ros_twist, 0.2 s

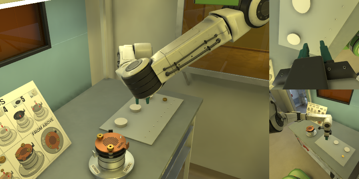R 685 -124 126, 0 1 -100, -92 -39 0, 35. Base. Camera 397 835 688, 29 -85 -45, -95 -32 0

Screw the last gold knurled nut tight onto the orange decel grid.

twist: {linear: {x: -0.036, y: -0.159, z: -0.029}, angular: {x: -0.01, y: -0.01, z: 0.71}}
gripper: {position: 0.035}
cmd_vel: {linear: {x: 0.000, y: 0.000}, angular: {z: 0.00}}
